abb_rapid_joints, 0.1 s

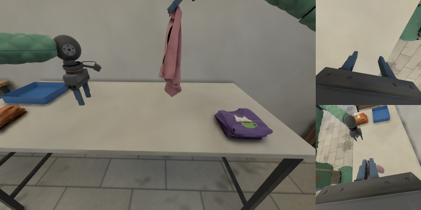R joints 117 39 -82 85 -43 80 -35, 770 -79 499, -1 71 -71, 100 2 0, 8. L joints 131 58 -120 117 110 -85 -36, 663 306 164, 0 0 -100, -100 -2 0, 61. Torso joints 461. Base. Camera 151 -2 442, 85 -3 -53, -4 -100 0
T_ROB_R: MoveAbsJ [117.4,38.9,-81.8,84.5,-42.7,79.7,-35.1], vmax, fine, tool0;
T_ROB_R: g_MoveTo 7.8;
T_ROB_L: MoveAbsJ [130.8,57.6,-120.4,116.9,110.3,-85.1,-35.9], vmax, fine, tool0;
T_ROB_L: g_MoveTo 60.7;
Set_torso [461.1];
Set_base [0.0,0.0,0.0];

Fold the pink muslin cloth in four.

T_ROB_R: g_MoveTo 5.7;
Set_base [0.0,0.1,0.0];
